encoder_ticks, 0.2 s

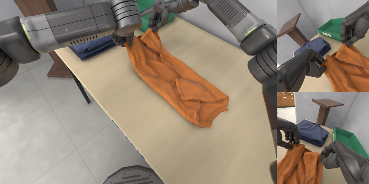R joints 94 34 -69 57 102 -62 -8, 693 -168 109, -9 34 -93, 85 51 10, 0, tips 16 47 121, 20 59 126, 4 54 124, -13 51 122, -28 53 110. L joints 104 8 -89 82 50 -82 95, 628 -53 99, 15 -17 -97, -96 -27 -10, 2, tips 16 -43 123, 21 -60 126, 4 -59 125, -12 -53 122, -27 -54 109. Torso joints 174. Base. Head -9 46. Camera 161 -13 441, 55 -10 -83, -15 -99 3
3119,2430,1262,2700,3203,1340,1961,0,16,47,121,20,59,126,4,54,124,-13,51,122,-28,53,110,3230,2142,1036,2980,2619,1115,3133,2,16,-43,123,21,-60,126,4,-59,125,-12,-53,122,-27,-54,109,174,0,0,2048,1951,2568

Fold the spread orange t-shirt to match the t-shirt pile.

3134,2453,1266,2728,3207,1322,1979,0,19,67,110,20,41,118,5,49,122,-13,52,122,-28,53,110,3251,2135,1048,2992,2636,1089,3138,0,19,-66,111,20,-42,119,4,-50,121,-12,-52,122,-27,-54,109,174,0,0,2048,1951,2569
